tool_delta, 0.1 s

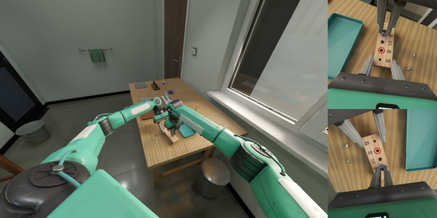R 61 544 482, 0 100 0, 89 0 46, 9. L 13 577 544, 36 74 -57, -85 1 -53, 45. Camera 598, 0 59 81, 100 0 0

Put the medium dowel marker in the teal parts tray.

R500501499500501501497 L500500500500500500490
